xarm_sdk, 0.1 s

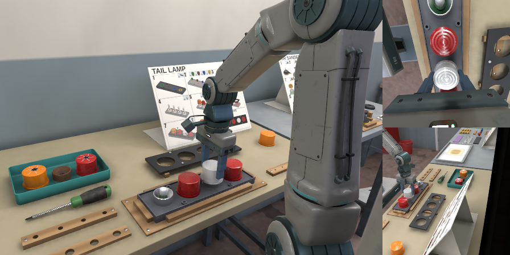R 407 -82 930, 0 -1 -100, 100 0 0, 57. Base. Camera -117 388 1351, 74 -55 -40, -57 -82 6
arm.set_servo_cartesian([407.5, -81.8, 930.0, 179.7, 0.5, 89.9])
arm.set_gripper_position(437)
base.move(0.0, 0.0, 0.0)

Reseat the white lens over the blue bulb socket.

arm.set_servo_cartesian([406.0, -78.1, 965.9, 179.7, 0.4, 89.8])
arm.set_gripper_position(359)
